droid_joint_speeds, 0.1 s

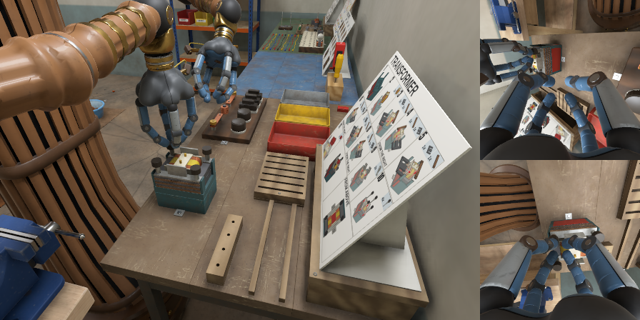R joints 36 70 -103 133 66 -94 144, 423 -40 170, 1 0 -100, 70 -71 1, 19, tips 0 -19 179, 19 0 179, 1 19 179, -19 0 179. L joints 89 71 -112 134 92 -54 -2, 442 173 205, 6 -70 -71, -75 44 -50, 35, tips 0 28 179, 27 0 179, 0 -28 179, -28 0 178. Torso joints 471. Base. Camera 788 -573 542, -27 77 -58, 95 32 0

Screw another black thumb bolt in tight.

[-0.11, 0.07, -0.04, 0.03, 0.07, 0.07, -0.59, 0.90, 0.000, 0.000, 0.000, 0.000, 0.000, 0.000, -0.010, 0.002, 0.003, 0.000, 0.000, 0.000, 0.00, 0.00, 0.00, 0.00, 0.00, 0.00, 0.00, 0.82, 0.000, 0.000, 0.000, 0.000, 0.000, 0.000, 0.000, 0.000, 0.000, 0.000, 0.000, 0.000, 0.001, 0.000, 0.000, 0.00]
